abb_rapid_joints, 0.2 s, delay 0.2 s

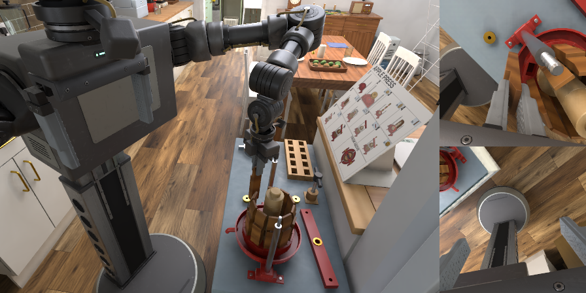R joints 143 31 -89 125 -84 53 -172, 341 -184 1316, 0 0 -100, 0 -100 0, 110. L joints 102 32 -113 131 -71 -3 67, 401 215 982, 0 0 -100, 87 -50 0, 11. Torso joints 801. Base. Camera 607 -345 1502, -42 68 -60, 85 53 1
T_ROB_R: MoveAbsJ [143.1,30.6,-89.2,125.5,-84.1,53.2,-171.7], vmax, fine, tool0;
T_ROB_R: g_MoveTo 110.0;
T_ROB_L: MoveAbsJ [102.3,31.8,-113.3,130.9,-70.7,-2.9,66.7], vmax, fine, tool0;
T_ROB_L: g_MoveTo 10.9;
Set_torso [801.3];
Set_base [0.0,0.0,0.0];

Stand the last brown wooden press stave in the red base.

T_ROB_R: MoveAbsJ [143.1,30.7,-89.1,125.6,-84.0,53.2,-171.6], vmax, fine, tool0;
T_ROB_L: MoveAbsJ [100.8,27.0,-112.0,125.5,-70.4,-1.9,66.5], vmax, fine, tool0;
T_ROB_L: g_MoveTo 0.0;
